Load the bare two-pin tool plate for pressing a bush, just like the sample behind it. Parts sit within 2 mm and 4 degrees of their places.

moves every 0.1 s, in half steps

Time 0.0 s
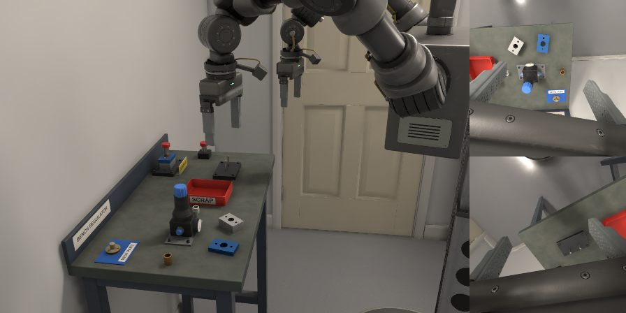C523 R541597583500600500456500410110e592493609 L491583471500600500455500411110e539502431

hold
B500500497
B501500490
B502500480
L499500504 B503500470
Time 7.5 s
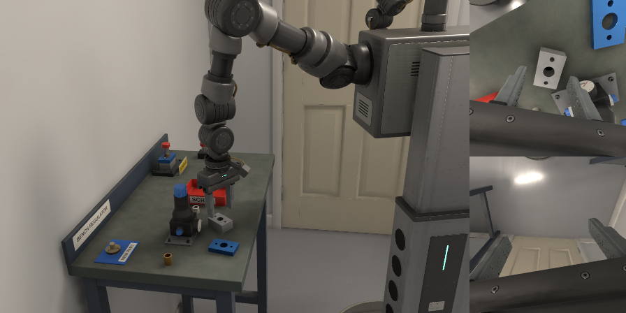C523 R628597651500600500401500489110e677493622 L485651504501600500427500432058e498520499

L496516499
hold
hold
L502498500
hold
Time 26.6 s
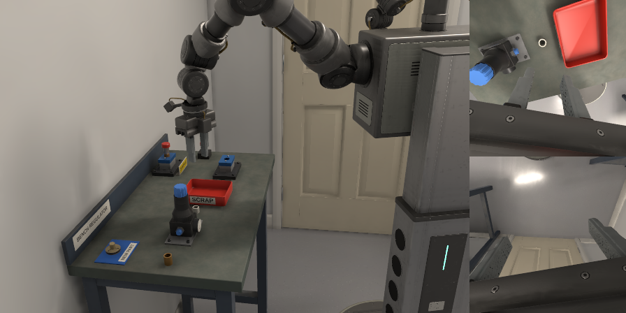C523 R627597651500600500401500489110e677493622 L469620522500600500568500573038e508507498

L471498382500526502500
L472498380500524500500
L472500380498526500500
L470498379498526500500
L470500381498526502500
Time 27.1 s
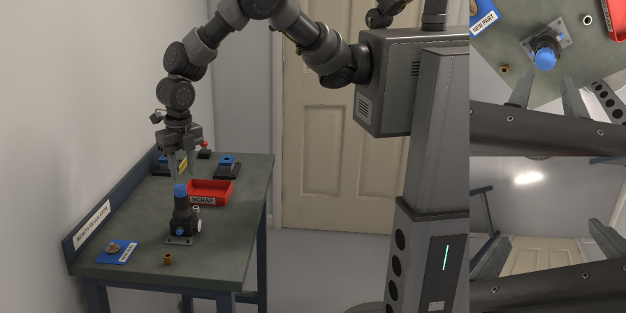C523 R627597651500600500401500489110e677493622 L462620493500600500582500557038e512509492

L471510384500524502500
L474524390500524500500
L478548405500522500500
L481568424498522500500
L486586449498518502500
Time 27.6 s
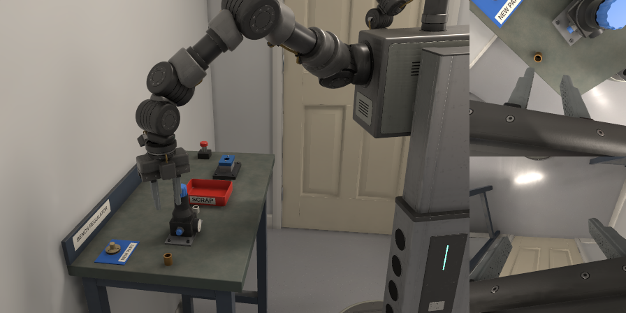C523 R627597651500600500401500489110e677493622 L455628468500600501592499540038e507520488

L492592466498514502500
L495594483
L497586491500504500500
L499570496
L500552498
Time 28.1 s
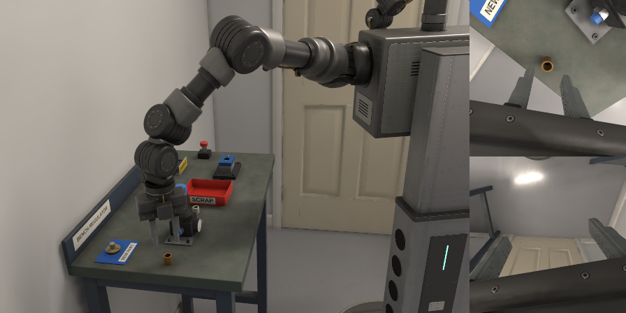C523 R627597651500600500401500489110e677493622 L454649463500600501594500534038e501537484

L500528500
hold
hold
hold
hold
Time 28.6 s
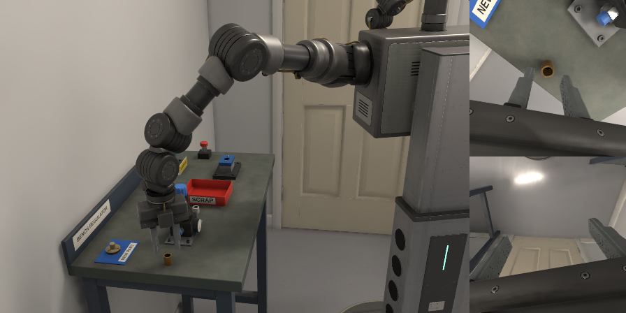C523 R627597651500600500401500489110e677493622 L454653463500600500594500534038e500540484

L500514500
L500528502e503522492
L500536502
L500530500
L500518500
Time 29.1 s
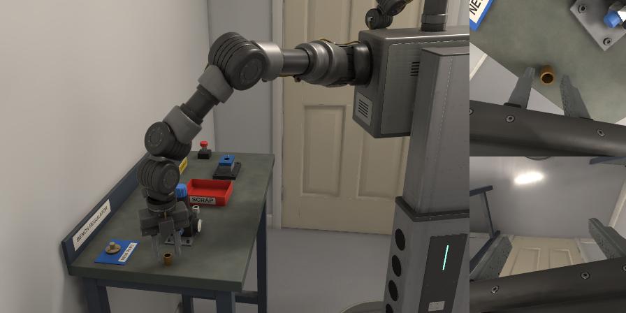C523 R627597651500600500401500489110e677493622 L454658463500600500594500534038e500545483

hold
hold
L502498500500500502462
hold
hold
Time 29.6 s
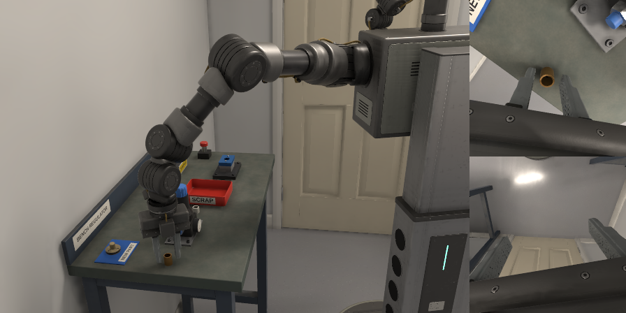C523 R627597651500600500401500489110e677493622 L454659464499600500594501534028e500546483

hold
L500500500
hold
L500496500
L500478500
L500454500500502500500
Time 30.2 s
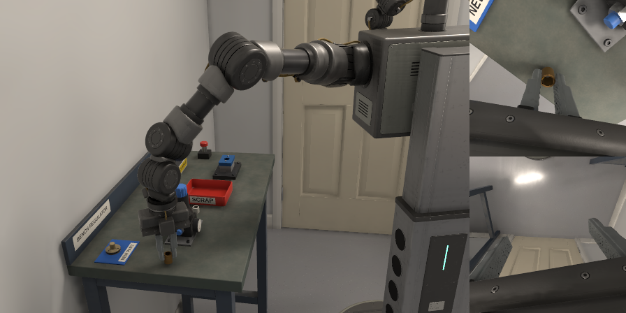C523 R627597651500600500401500489110e677493622 L454657464499600500594501534018e500545483

L502428502
L503408507500504500500
L505398509502504500500
L506396515504506501500
L506398523504508501500
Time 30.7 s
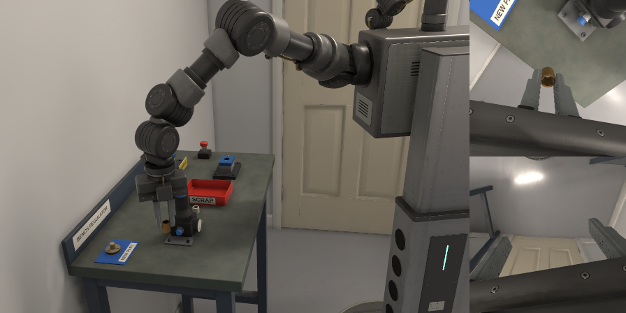C523 R627597651500600500401500489110e677493622 L454634466499600501595501530018e504527486

L508400534504510501500
L513408555504512501500e534424524
L520422574504512501500
L524452595504512499500
L528478608504512499500
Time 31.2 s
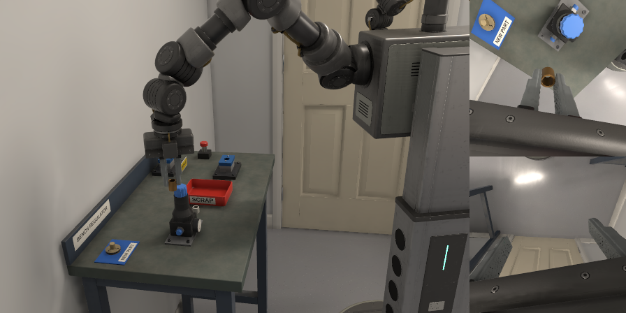C523 R628597651500600500401500489110e677493622 L459616482499600503598501521018e512509492

L529496616506512499500
L529500616506510501500
L529500616506510501500
L531500617504512501500
L530500619504512501500e494486521
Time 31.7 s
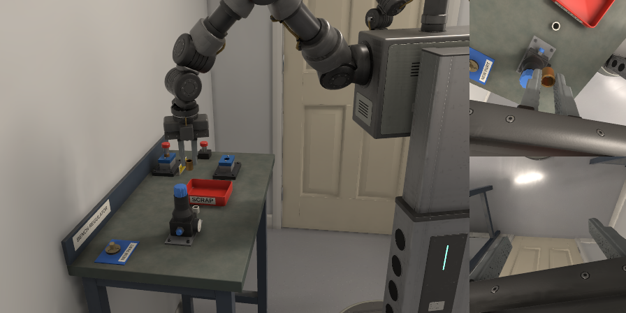C523 R627597651500600500401500489110e677493622 L466616510499600507599501511018e514502498

L530500621504512501500
L529500618504512501500
L529502616504512499500
L529500616506512499500
L530500619506512499500
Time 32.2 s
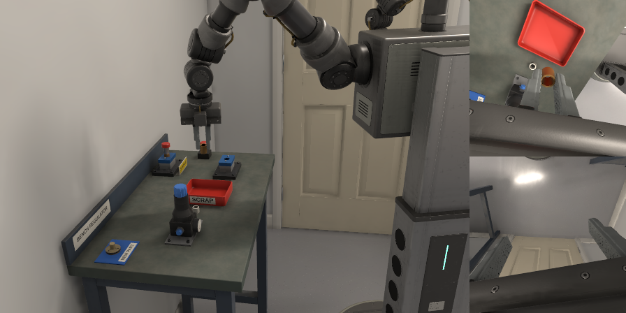C523 R627597651500600500401500489110e677493622 L474616539499599510600500501018e510499506

L530500619506512501500
L530500619504512501500
L529500616504512499500
L531500617504512499500
L529504616506512499500
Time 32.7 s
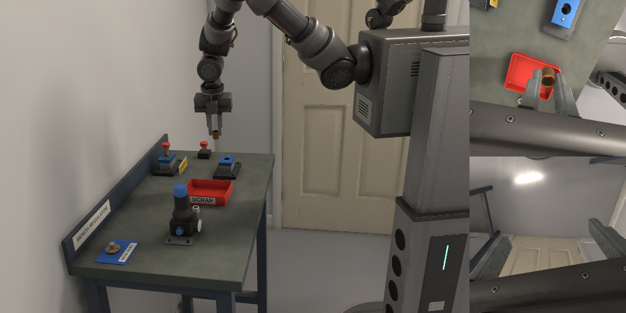C523 R627597651500600500401500489110e677493622 L481617568501599513600500491018e502500519

L530510613506512499500
L525528602504510501500
L523548589504510501500
L517568568504508501500
L510580546504506499500
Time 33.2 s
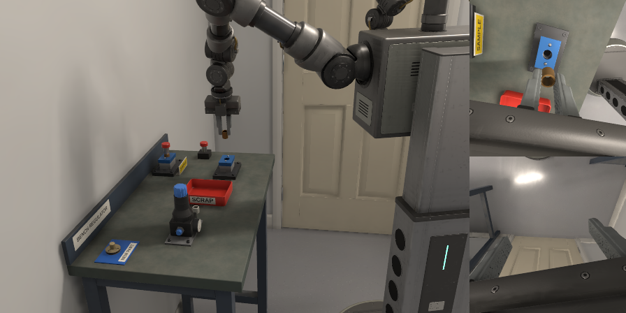C523 R627597651500600500401500489110e677493622 L487627590502599516599501483018e490510535

L505586527
L504582515502502500500
L503568505e470558523
L502548502
L502524500
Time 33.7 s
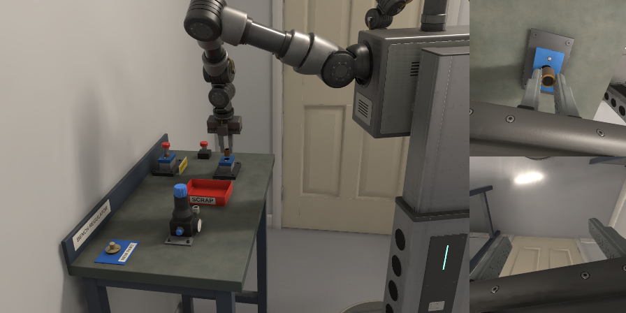C523 R627597651500600500401500489110e677493622 L488644592503598517598500482018e480526541

L502508500
hold
hold
hold
L498504500
L496508499
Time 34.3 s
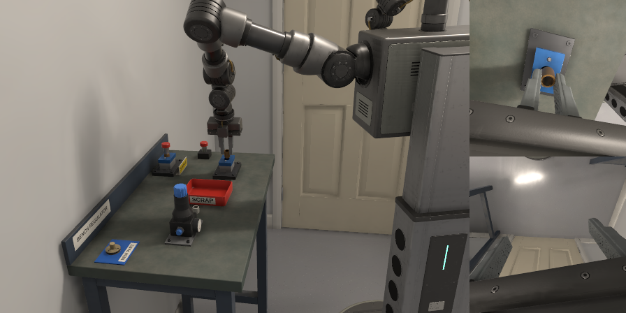C523 R627597651500600500401500489110e677493622 L488645592503598517598501482018e480527542

L496510499
L498508498
L498506498
L499504496
L499502496
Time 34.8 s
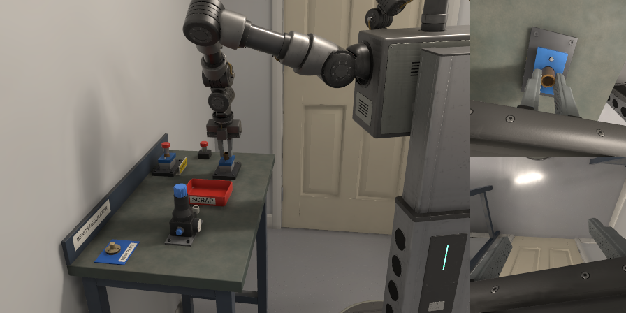C523 R627597651500600500401500489110e677493622 L487647592503598517598501482018e479529542

L501502496498500500500
L500504498490500500500
L500506500481500503500
L502508502475500504500
L501512504475500504500
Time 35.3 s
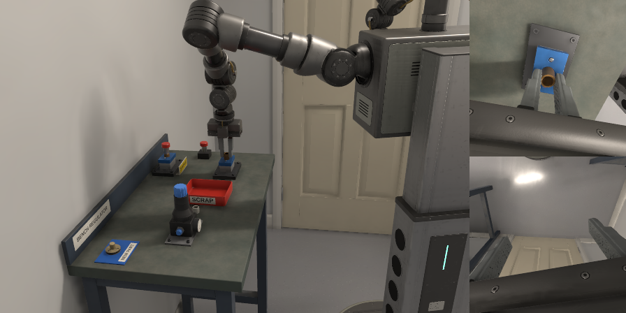C523 R628597651500600500401500489110e677493622 L487647592501600505598500482018e478532546

L501510504484500501500
hold
L500506500500500500500
hold
hold
L500506500500500500513
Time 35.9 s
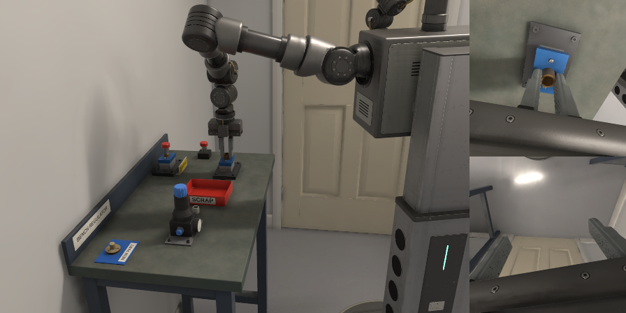C523 R628597651500600500401500489110e677493622 L487648592500600500598500482018e477535550

hold
hold
hold
L500490500
L500474500
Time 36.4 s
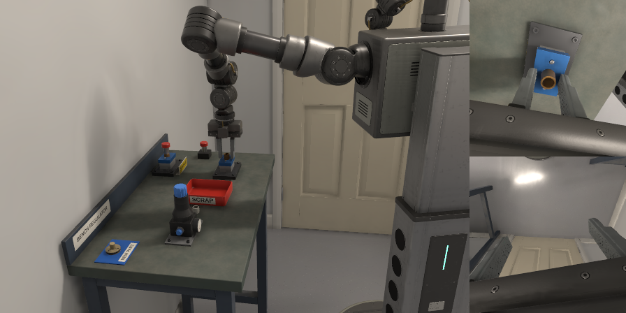C523 R627597651500600500401500489110e677493622 L487648592500600500598500482031e477535550

L500468500
L500478500
hold
L500498500
hold
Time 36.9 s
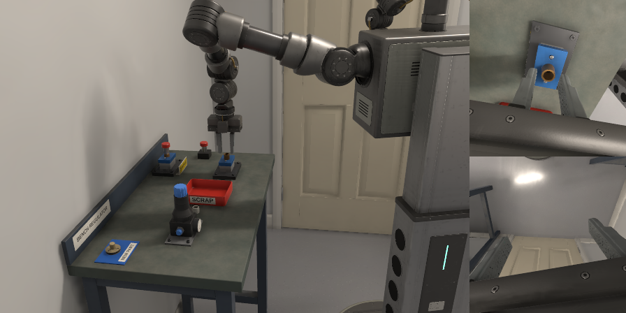C523 R627597651500600500401500489110e677493622 L487644592500600500598500482031e478531549

L500498500500500500468
hold
hold
hold
hold
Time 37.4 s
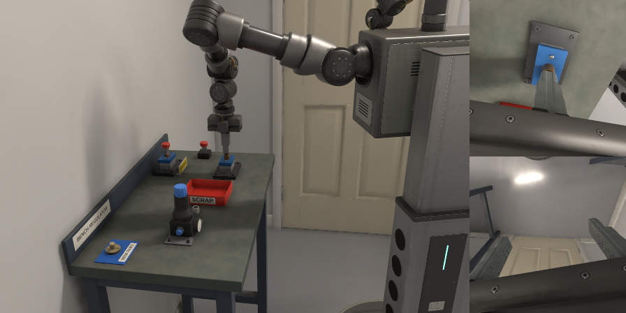C523 R627597651500600500401500489110e677493622 L487644592500600500598500482000e478531549

hold
L502504500
L502512500
L500520498
L500526498
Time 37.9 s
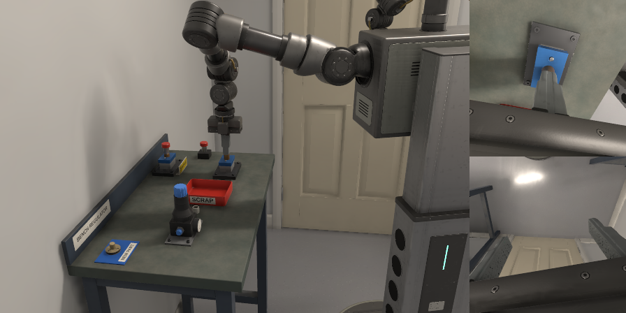C523 R628597651500600500401500489110e677493622 L487645593500600500598500482000e477532549

L500532498
L500538498
L500536498
L495502503500500500510
L495502503500500500505
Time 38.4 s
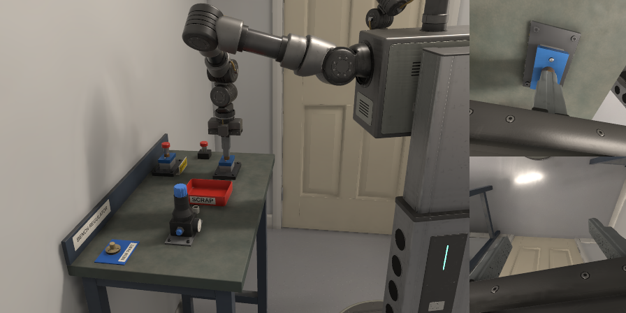C523 R628597651500600500401500489110e677493622 L487647592500600500598500481000e477534549

hold
hold
hold
L495484507500500500540
L486466520500500500540
